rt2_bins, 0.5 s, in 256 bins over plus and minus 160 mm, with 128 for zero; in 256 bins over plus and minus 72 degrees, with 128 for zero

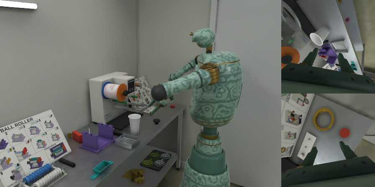R 378 -503 890, 24 -20 -95, -89 -43 -14, 74. L 408 119 988, 64 -1 -77, -43 83 -36, 66. Base. Camera 120 1532 1520, 24 -93 -28, -97 -25 -1

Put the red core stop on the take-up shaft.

0 103 86 95 146 147 117 83 128 128 128 128 128 128 102 128 128 128
